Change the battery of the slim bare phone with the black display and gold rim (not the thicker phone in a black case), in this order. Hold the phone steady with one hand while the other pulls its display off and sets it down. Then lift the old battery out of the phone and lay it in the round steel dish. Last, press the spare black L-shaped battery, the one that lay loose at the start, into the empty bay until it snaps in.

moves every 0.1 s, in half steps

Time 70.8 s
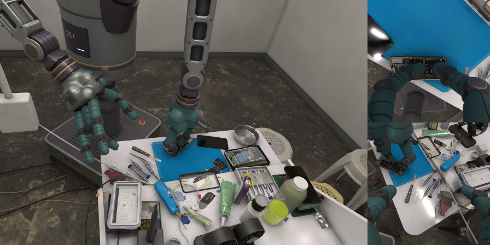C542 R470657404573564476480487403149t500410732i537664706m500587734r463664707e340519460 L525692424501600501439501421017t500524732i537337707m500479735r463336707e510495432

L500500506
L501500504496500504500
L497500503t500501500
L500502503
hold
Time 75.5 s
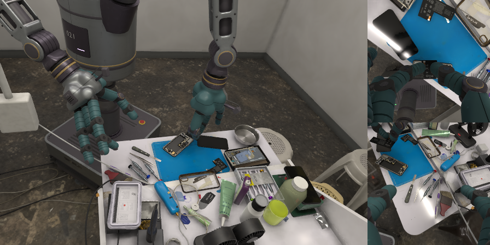C542 R470657404573564476480487403149t500410732i537664706m500587734r463664707e340519460 L545673427498600496453495412010t500518732i537376732m500480735r463376732e509480441

L588496526494466503500e544522511
L591496529494468500500
L591496529494468500500
L590496530493468498500
L590496533493468498500
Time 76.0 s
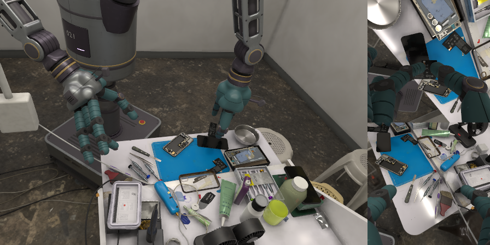C542 R470657404573564476480487403149t500410732i537664706m500587734r463664707e340519460 L569673433498599490481490402010t500518732i537376732m500480735r463376732e520485444

L585498537492470500500
L585498540490472498500
L585498543492474497500
L585498543492474497500
L581498542492474497500
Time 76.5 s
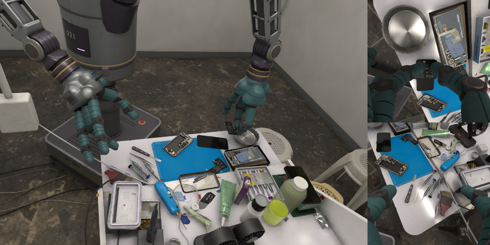C542 R470657404573564476480487403149t500410732i537664706m500587734r463664707e340519460 L591673443501599483506483402010t500518732i537376732m500480735r463376732e533491451

L580500540492474497500
L573502536493480498500
L566506531494486497500
L556510524497492497500
L545514518
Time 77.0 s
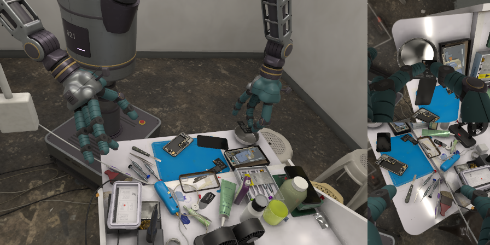C542 R470657404573564476480487403149t500410732i537664706m500587734r463664707e340519460 L609676451503598479520479404010t500518732i537376732m500480735r463376732e542498457

L525508509500498497500
hold
hold
L497494503
hold
